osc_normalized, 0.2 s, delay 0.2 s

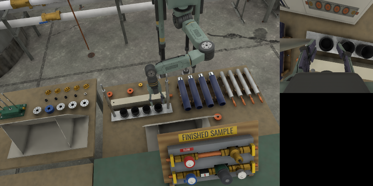R 720 -272 773, 31 6 -95, 17 -99 0, 63. Base. Camera 1564 -307 2007, -61 -5 -79, 10 99 -13

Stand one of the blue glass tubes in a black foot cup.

[-0.188, 0.040, 0.008, -0.003, 0.112, -0.042, 0.00, 0.000, 0.000, 0.000]
